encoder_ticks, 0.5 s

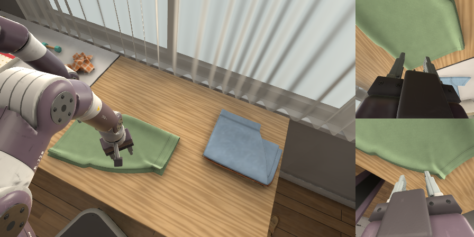R joints -26 60 3 96 -1 20 -40, 439 -3 120, 0 0 -100, 92 -39 0, 51. L joints 6 44 31 86 -1 19 -117, 452 230 120, -1 1 -100, -92 38 1, 51. Torso joints 827. Base. Camera 311 -338 847, 44 33 -83, 65 -76 5
1750,2735,2086,3146,2041,2273,1588,51,2113,2551,2405,3022,2035,2266,716,51,827,0,0,2048

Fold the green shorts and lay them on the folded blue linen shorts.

1654,2749,2092,3127,2045,2273,1881,65,2067,2674,2324,2863,2046,2377,549,65,826,0,0,2048
